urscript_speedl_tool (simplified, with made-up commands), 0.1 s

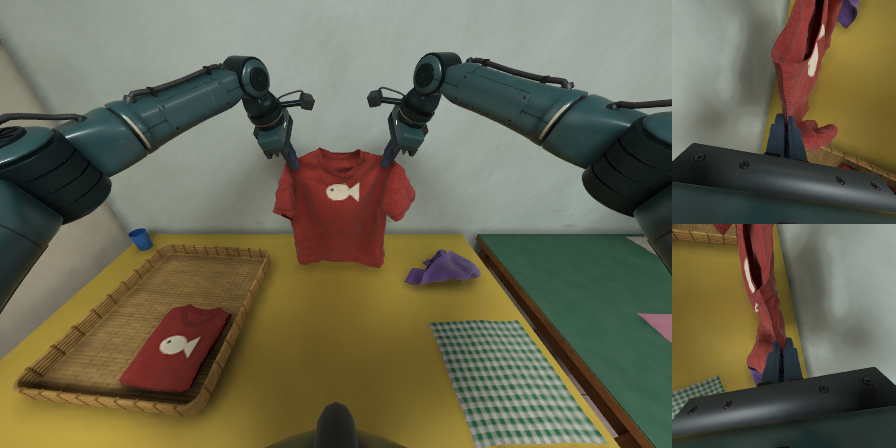R 124 196 556, -24 88 41, 0 -43 90, 3. L -104 201 555, 25 88 41, -1 43 -90, 3. Base. Head 0 35. Camera 610, 0 57 82, 100 0 0

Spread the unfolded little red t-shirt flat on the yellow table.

right: speedl(in_tool([0.000, 0.000, 0.000, 0.00, 0.00, 0.00]), a=5)
right: rq_move(255)
left: speedl(in_tool([0.000, 0.000, 0.000, 0.00, 0.00, 0.00]), a=5)
left: rq_move(255)
set_base([0.000, 0.000, 0.00])
set_head([0.00, 0.00])
